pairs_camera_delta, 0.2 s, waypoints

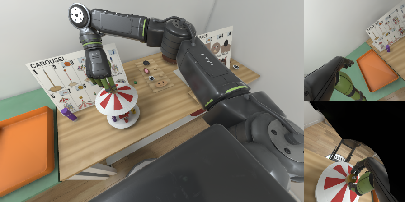R -162 -62 446, 2 58 81, 29 78 -56, 23, tips 15 27 124, 24 65 125, 6 65 125, -10 40 60, -21 40 55. L -570 132 130, 0 59 81, 48 71 -52, 96, tips 15 12 123, 21 -106 124, 4 -106 125, -13 -107 122, -28 -104 102. Base. Head -29 54. Camera 581, 0 -58 -81

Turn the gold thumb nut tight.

R: position x=+0 y=+0 z=+0 rotation rx=+0.2 ry=+7.2 rz=+10.0 grip=-15 thumb thumb_x=+1 thumb_y=+12 thumb_z=-3 index index_x=+0 index_y=-4 index_z=-1 middle middle_x=+0 middle_y=-4 middle_z=-1 ring ring_x=+0 ring_y=+0 ring_z=-2 little little_x=+0 little_y=+0 little_z=-1 | L: position x=+1 y=+0 z=+0 rotation rx=+0.4 ry=-0.1 rz=+0.2 | base forward=+0 left=+0 turn_left=+0.0 | head pan=+0.1 tilt=+0.0
